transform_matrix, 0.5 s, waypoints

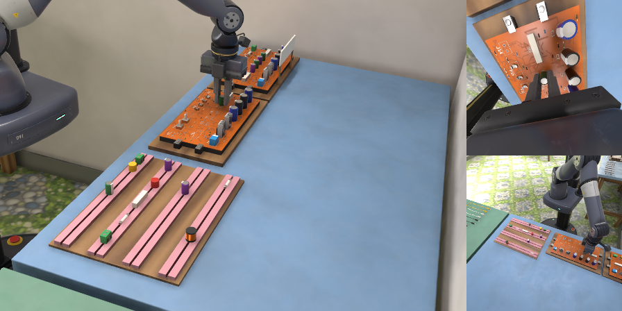R 415 424 44, 0 0 -100, 98 20 0, 15. Base. Camera 1107 -740 696, -41 75 -52, 85 52 6
matrix: -0.199 0.980 0.003 0.415 0.980 0.199 -0.004 0.424 -0.004 0.002 -1.000 0.044; gripper: 0.015
base: 0.000 0.000 0.000

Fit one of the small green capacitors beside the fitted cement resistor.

matrix: -0.199 0.980 0.001 0.414 0.980 0.199 -0.005 0.424 -0.005 0.000 -1.000 0.032; gripper: 0.000
